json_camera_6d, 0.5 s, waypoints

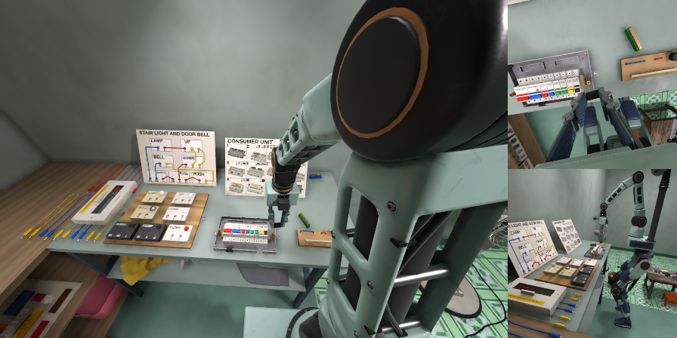R 87 193 622, 1 78 62, 100 -4 3, 27. Base. Camera 696, 0 -76 -65
{"arm": {"position": [0.087, 0.193, 0.622], "rotation": [-0.043, -0.621, 0.782, 0.999, -0.036, 0.026], "gripper": 0.027}, "base": [0.000, 0.000, 0.000]}

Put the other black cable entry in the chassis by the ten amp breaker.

{"arm": {"position": [0.027, 0.269, 0.623], "rotation": [0.060, -0.616, 0.785, 0.998, 0.037, -0.047], "gripper": 0.016}, "base": [0.000, 0.000, 0.000]}
